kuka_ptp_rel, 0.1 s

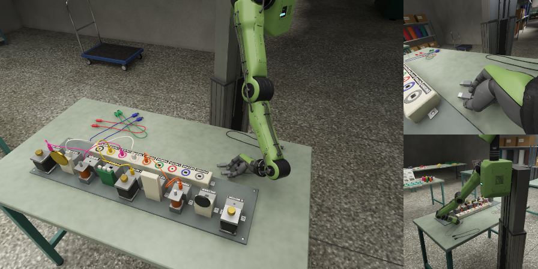R joints 30 20 22 -106 -145, 279 -428 13, -43 -52 -74, -77 63 0, 10, tips 17 30 125, 15 67 125, 6 43 74, -10 40 66. Torso joints 846. Base. Camera 708 -944 796, -57 49 -66, 66 75 -1

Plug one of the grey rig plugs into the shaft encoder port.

PTP_REL {A1 -0.02, A2 0.00, A3 0.05, A4 -0.03, A5 0.00}
GRIP(4.5)
SET_thumb({thumb_x -0.1, thumb_y 1.8, thumb_z 0.1})
SET_index({index_x 0.4, index_y -1.3, index_z 0.2})
